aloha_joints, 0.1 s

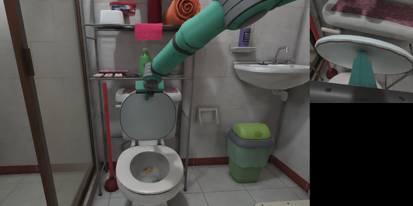R joints -21 75 118 79 34 18 79, 656 -393 326, 6 -82 -57, -100 -8 0, 0. Camera 687 535 572, -8 -96 -29, -100 8 0
[-0.358, 1.308, 2.059, 1.372, 0.586, 0.318, 1.372, 0.00]

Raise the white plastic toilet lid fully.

[-0.256, 1.326, 2.049, 1.330, 0.576, 0.284, 1.315, 0.00]
